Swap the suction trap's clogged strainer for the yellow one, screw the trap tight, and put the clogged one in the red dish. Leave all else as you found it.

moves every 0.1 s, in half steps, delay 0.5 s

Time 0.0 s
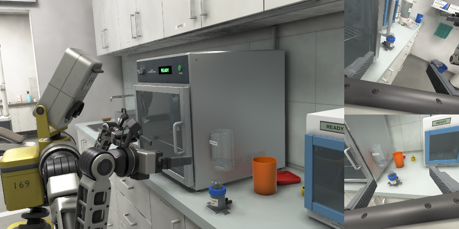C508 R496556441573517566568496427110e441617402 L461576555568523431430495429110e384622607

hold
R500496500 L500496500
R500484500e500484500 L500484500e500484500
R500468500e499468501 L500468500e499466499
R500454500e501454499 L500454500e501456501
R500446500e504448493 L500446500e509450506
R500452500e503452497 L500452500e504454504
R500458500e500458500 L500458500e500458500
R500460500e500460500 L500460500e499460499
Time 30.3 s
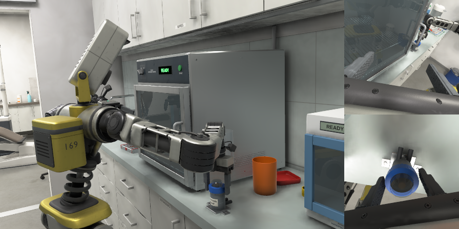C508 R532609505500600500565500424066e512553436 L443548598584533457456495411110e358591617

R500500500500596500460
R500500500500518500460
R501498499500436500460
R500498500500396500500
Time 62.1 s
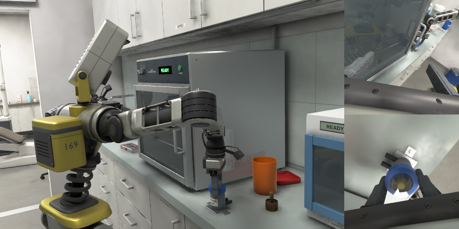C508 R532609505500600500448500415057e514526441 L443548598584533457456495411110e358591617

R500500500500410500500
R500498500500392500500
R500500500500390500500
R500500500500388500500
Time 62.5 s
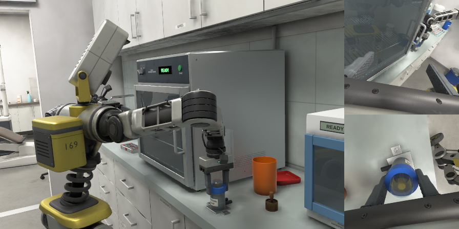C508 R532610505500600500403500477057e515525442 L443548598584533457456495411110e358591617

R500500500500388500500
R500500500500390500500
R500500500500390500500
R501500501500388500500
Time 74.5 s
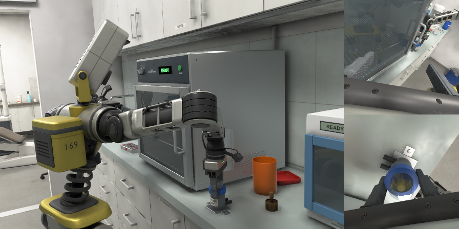C508 R532611505500600500439500420058e515527441 L443548598584533457456495411110e358591618

R499500499501504501500
hold
hold
R499500499499452501510
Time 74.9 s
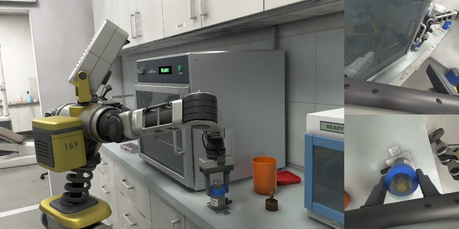C508 R532611505500600500401500485058e515527441 L443548598584533457456495411110e358591618

R499500499499406501508
R499500499500390500500
R499500499500390500500
R499500499500388500500
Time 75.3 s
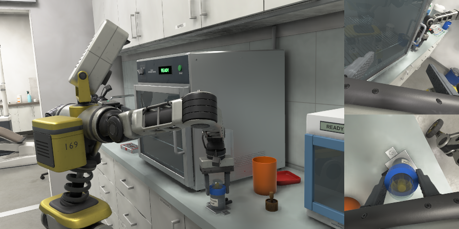C508 R532611505500600500401500490058e515527441 L443548598584533457456495411110e358591618

R500500500500388500500
R501500501500390500500
R500500500500390500500
R500500500500388500500e501494504
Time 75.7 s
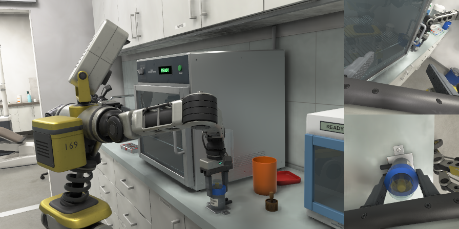C508 R532611505500600500427500432058e515527441 L443548598584533457456495411110e358591618

R500500500500388500500
R500500500500390500500
R500500500501404501460
R500500500501482501460
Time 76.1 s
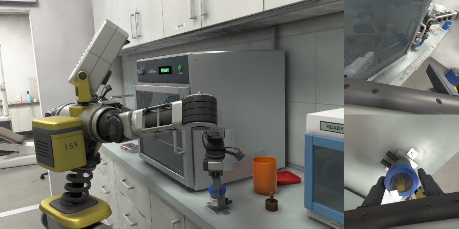C508 R532611505500600500502500400066e515528441 L443548598584533457456495411110e358591618

R501500501500564500490
R501500501500604500490
R501500501500612500490
R500500500500612500500
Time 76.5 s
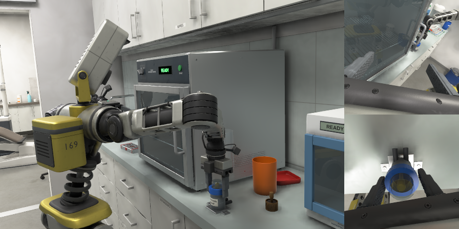C508 R532611505500600500574500433063e515527441 L443548598584533457456495411110e358591617

R500500500500610500500
R500500500500610500500
R500500500500612500500
R500500500500612500500e500494503
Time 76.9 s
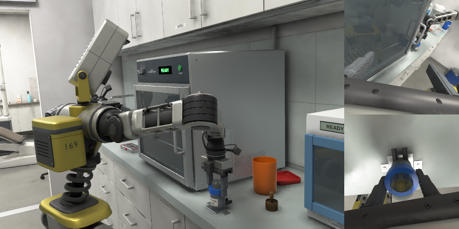C508 R532611505499600500538500407058e515528441 L443548598584533457456495411110e358591617

R501500499500596500510
R501500499500518500508
R501500499500436500500
R501500499500396500500
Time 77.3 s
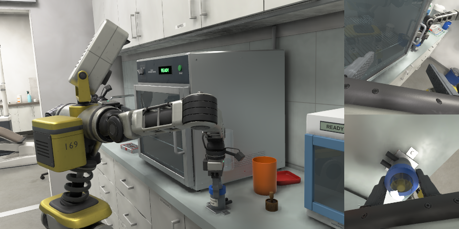C508 R532611505500600500457500410058e515528441 L443548598584533457456495411110e358591617

R501500499500388500500
R500500500500388500500
R499500501500388500500
R500500500501388499500
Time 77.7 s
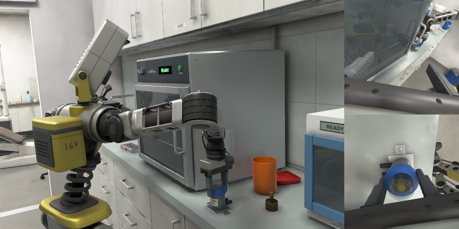C508 R532611505500600500428500431058e515527441 L443548598584533457456495411110e358591617

R500500500501388499500
R500500500500390500500e501496504
R500500500500404500460
R500500500500482500460
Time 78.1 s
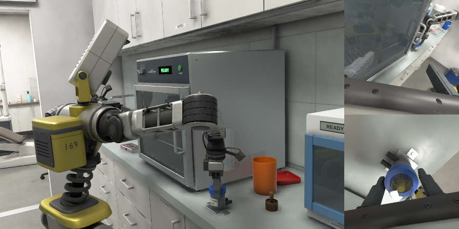C508 R532611505499600500501500400066e515528441 L443548598584533457456495411110e358591617

R500500500500564500460
R500500500500604500490
R500500500500612500490
R500500500500612500490
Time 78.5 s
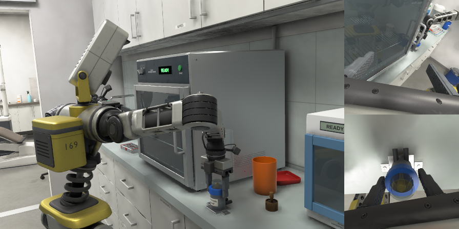C508 R532611505500600500574500433066e515527441 L443548598584533457456495411110e358591617

R500500500500610500500
R500500500500610500500
R500500500499612501500
R500500500499612501500e501496501
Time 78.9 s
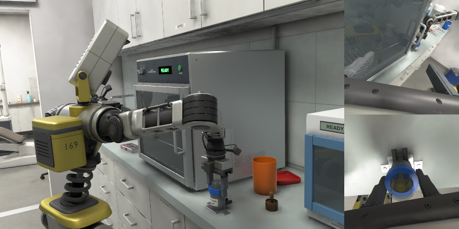C508 R532611505500600500538500407058e515528441 L443548598584533457456495411110e358591617

R500500500499596501510
R499500499500518500508
R499500499500436500500
R500500500500396500500
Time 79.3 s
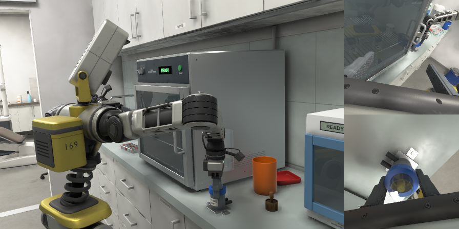C508 R532611505500600500457500410058e515528441 L443548598584533457456495411110e358591617

R500500500499390501500
R500500500500390500500
R500500500500388500500
R500500500500388500500
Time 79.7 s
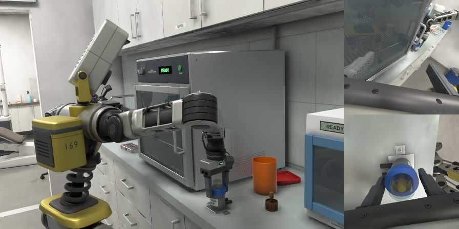C508 R532611505500600500428500431066e515527441 L443548598584533457456495411110e358591617

R500500500500390500500
R500500500500390500500
R500500500500404500460
R500500500500480500460
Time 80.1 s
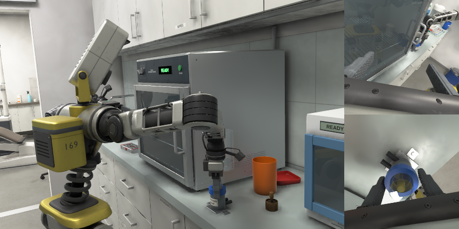C508 R532611505500600500502500400066e515528441 L443548598584533457456495411110e358591617

R500500500500564500490e500492503
R500500500500604500490
R500500500500612500490
R500500500500612500500
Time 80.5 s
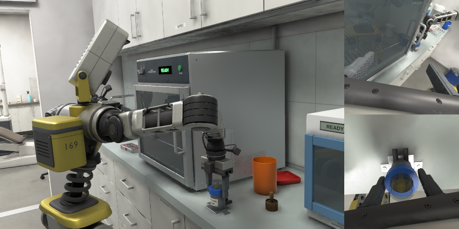C508 R532611505500600500574500433061e515529441 L443548598584533457456495411110e358591617

R500500500500610500500
R500500500500610500500
R500500500500604500500
R500500500500566500500
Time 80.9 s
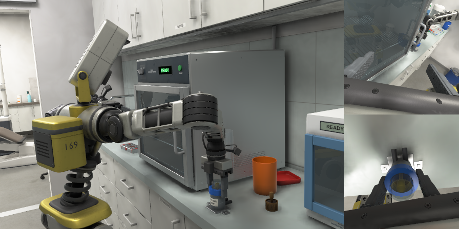C508 R532611505500600500538500408058e515528441 L443548598584533457456495411110e358591618

R500500500500524500500
hold
hold
R500500500500454500510
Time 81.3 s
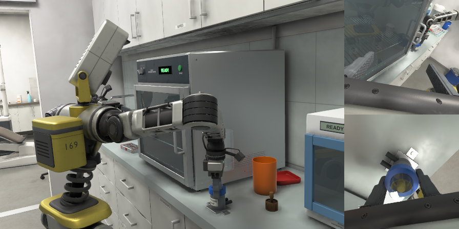C508 R532611505500600500458500409058e515528441 L443548598584533457456495411110e358591618

R500500500500406500508
R499500499500390500500
R500500500500390500500
R500500500500388500500
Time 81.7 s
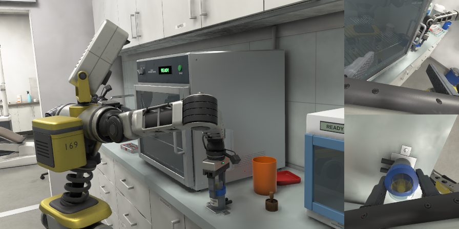C508 R532611505500600500441500419058e515528441 L443548598584533457456495411110e358591618

R500500500500388500500e501494504
R500500500500390500500
R500500500501404501460
R500500500501482501460
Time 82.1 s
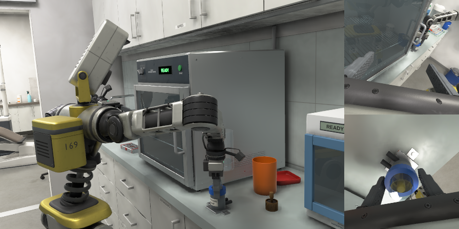C508 R532611505500600500502500400066e515528441 L443548598584533457456495411110e358591618

R500500500500564500460
R500500500500604500490
R500500500500596500508
R500500500500520500500
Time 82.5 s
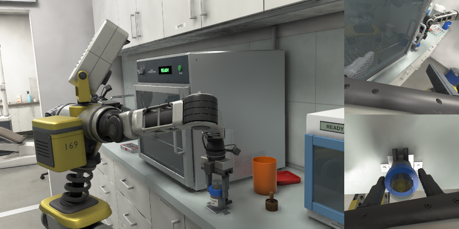C508 R532611505500600500574500433064e515528441 L443548598584533457456495411110e358591617

R500500500500436500500
R500500500500396500500
R499500501500404500460
R500500500500482500460
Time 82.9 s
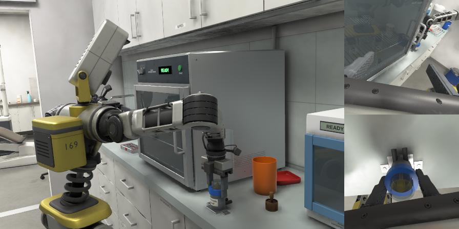C508 R532611505500600500539500408066e515528441 L443548598584533457456495411110e358591617

R500500500501564501460
R500500500500604500490
R500500500500612500490e500492503
R500500500500612500490
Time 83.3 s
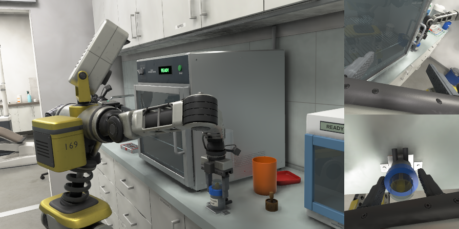C508 R532611505500600500574500433066e515529441 L443548598584533457456495411110e358591617

R500500500500602500500
R500500500500564500500
R500500500500528500500
hold
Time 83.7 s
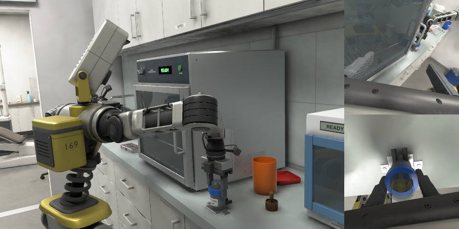C508 R532611505500600500538500407057e515528441 L443548598584533457456495411110e358591618

hold
R500500500500512500513
hold
hold
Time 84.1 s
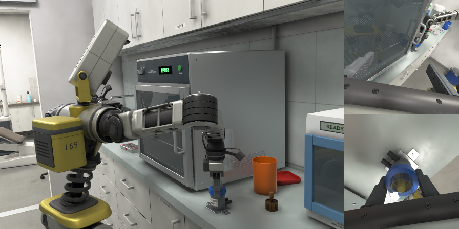C508 R532611505500600500484500401057e515528441 L443548598584533457456495411110e358591618

hold
R501494499
R501466499
R500436500
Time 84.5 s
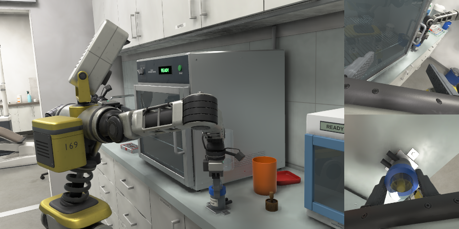C508 R532611505500600500482500402069e515528441 L443548598584533457456495411110e358591618

R503430500500496497500
R508440500501490493500
R528458494503482486500
R549474489503476480482
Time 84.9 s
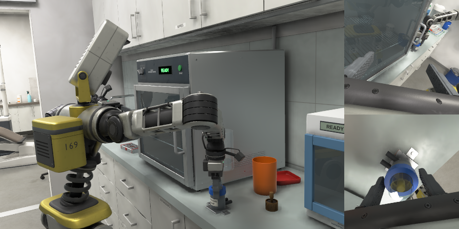C508 R532610505500600500479500402070e514525441 L443548598584533457456495411110e358591618

R563492486502474477500
R569504486504472476500
R568512488505472474500
R568516488505472474500
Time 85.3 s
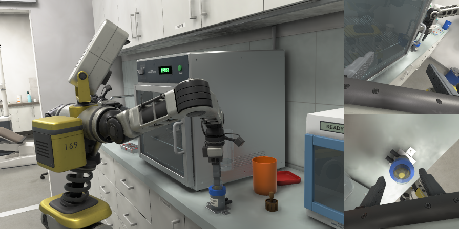C508 R533596505504600501484501401070e509516440 L443548598584533457456495411110e358591618

R568518490504472476500
R568522493502472475490
R566524495502474475500
R565524493504474476500
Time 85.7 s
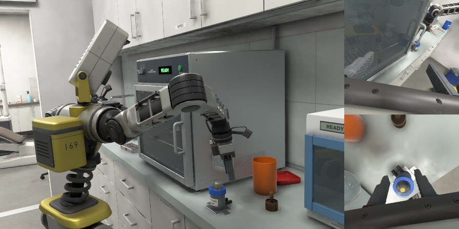C508 R547595502520598506505505400052e507515438 L443548598584533457456495411110e358591618

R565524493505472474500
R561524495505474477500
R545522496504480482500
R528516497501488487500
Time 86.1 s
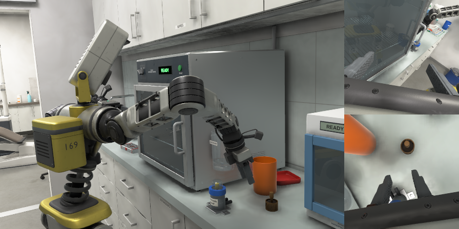C508 R562600500536592514527505404042e507518437 L443548598584533457456495411110e358591618

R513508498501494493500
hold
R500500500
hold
